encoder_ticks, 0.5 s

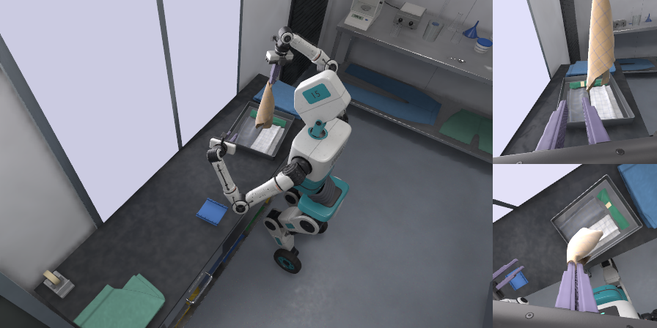R joints 153 7 -115 46 149 -115 76, 408 -75 511, 8 12 -99, -54 -83 -15, 2. L joints 39 40 9 108 105 -96 -29, 453 202 295, 26 -89 -37, -96 -28 0, 27. Torso joints 253. Base. Camera -290 1231 1639, 33 -53 -78, -81 -58 6
3784,2127,745,2568,3738,739,2915,2,2489,2500,2152,3272,3247,953,1716,27,253,0,0,2048

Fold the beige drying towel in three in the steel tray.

3774,2158,766,2585,3755,759,3135,1,2492,2500,2152,3272,3248,953,1718,27,252,0,0,2048
